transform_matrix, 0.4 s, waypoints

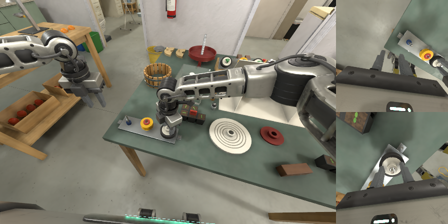R 403 27 60, 0 0 -100, -81 -58 0, 42. L 419 301 171, 0 0 -100, 13 -99 0, 38. Base. Camera 117 6 513, 64 5 -77, 8 -100 0
right matrix: 0.584 -0.812 -0.002 0.403 -0.812 -0.584 -0.002 0.027 0.001 0.003 -1.000 0.060; gripper: 0.042
left matrix: 0.992 0.126 0.001 0.419 0.126 -0.992 0.002 0.301 0.001 -0.002 -1.000 0.171; gripper: 0.038
base: 0.000 0.000 0.000

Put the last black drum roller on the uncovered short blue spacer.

right matrix: 0.584 -0.812 -0.003 0.403 -0.812 -0.584 -0.002 0.022 0.000 0.004 -1.000 0.095
left matrix: 0.992 0.126 -0.002 0.419 0.126 -0.992 -0.003 0.301 -0.002 0.003 -1.000 0.172
